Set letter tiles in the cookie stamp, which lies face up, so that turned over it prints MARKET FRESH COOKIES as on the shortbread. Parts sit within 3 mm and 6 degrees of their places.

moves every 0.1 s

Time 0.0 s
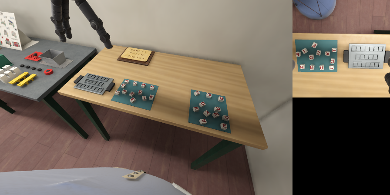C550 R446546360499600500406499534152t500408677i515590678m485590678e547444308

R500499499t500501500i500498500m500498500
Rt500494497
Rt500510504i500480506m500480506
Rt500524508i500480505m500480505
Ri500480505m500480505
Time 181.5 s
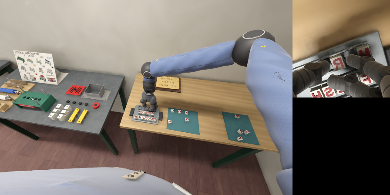C550 R505690384501600499582499443011t500470677i515517678m485489660e593553352

hold
R499491499i500502501
R500483499500501499500i500503501
R505477498i500501501
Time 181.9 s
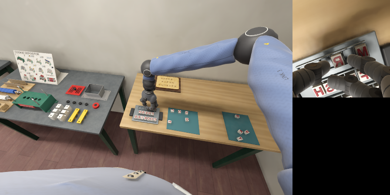C550 R506686384501600499582498443012t500470677i515519678m485489660e594551352

R513477494500502500500
R525479491500504500500i500499500
R536482488500506500500e536486487
R549488485500508500500e545488482
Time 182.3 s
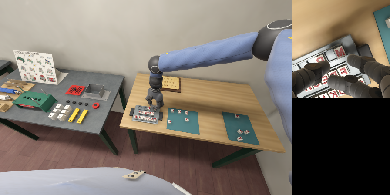C550 R518678381501600500578499438012t500470677i515519679m485489660e605545348

R558494483499510500500
R562497482499510500500
R561499481500510500500
R560499481500510500500
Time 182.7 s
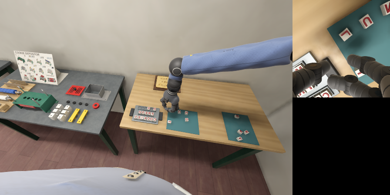C550 R543678373500600500568500427012t500470677i515519679m485489660e627543337

R561499481499510499500e551498465
R561499482499510499500e547496464
R561499481500510499500e548497460
R561498482500510499500e548497457
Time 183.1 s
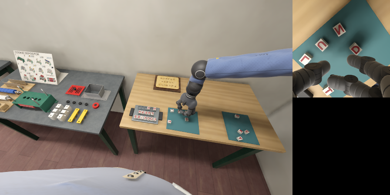C550 R569677366501600500557499418012t500470677i515519679m485489660e649541321

R561499481500510500500e546499454
R561499482499510500500e543499453
R561499481499510499500e539499453
R560499481500510499500e536499452
